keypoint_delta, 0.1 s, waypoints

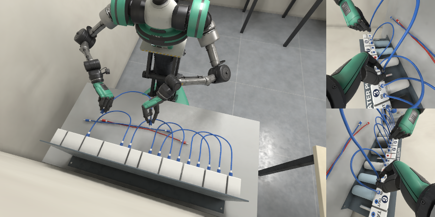R -325 789 403, -33 69 -64, 88 -1 -47, 2, tips 16 37 124, 15 61 126, 6 45 62, -11 43 56, -22 42 51. L -82 792 337, -4 69 -72, 100 0 -6, 2, tips 16 -34 124, 16 -58 126, 7 -45 63, -10 -43 56, -22 -42 50. Base. Camera 1022, -2 89 45, 100 2 0

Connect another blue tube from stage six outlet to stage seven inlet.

R500499501504501498496501502t500513496i502487496m500499500r500500500l501500501 L500499500496500501505500500t499487496i502513495m500500501r500500500l500500500 B529483500
